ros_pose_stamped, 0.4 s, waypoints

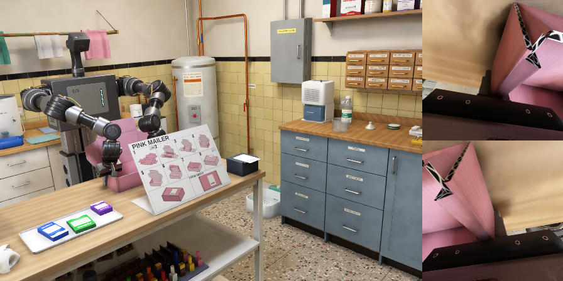R 482 -118 22, -45 1 -89, -1 -100 0, 9. L 486 117 28, -49 1 -87, -1 -100 0, 9. Base. Camera 1968 -767 643, -72 64 -28, 68 73 -5
right_pose: {position: {x: 0.4821, y: -0.1178, z: 0.0223}, orientation: {x: -0.973, y: 0.003, z: 0.231, w: 0.002}}
right_gripper: {position: 0.0093}
left_pose: {position: {x: 0.4865, y: 0.1174, z: 0.0283}, orientation: {x: -0.968, y: 0.005, z: 0.251, w: 0.003}}
left_gripper: {position: 0.0093}
base: {forward: 0.0000, left: 0.0000, turn_left: 0.000}

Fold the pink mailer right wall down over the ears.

right_pose: {position: {x: 0.4797, y: -0.1195, z: 0.0148}, orientation: {x: -0.968, y: 0.004, z: 0.249, w: 0.003}}
right_gripper: {position: 0.0083}
left_pose: {position: {x: 0.4877, y: 0.1164, z: 0.0072}, orientation: {x: -0.968, y: 0.002, z: 0.250, w: -0.001}}
left_gripper: {position: 0.0087}
base: {forward: 0.0000, left: 0.0000, turn_left: -0.001}
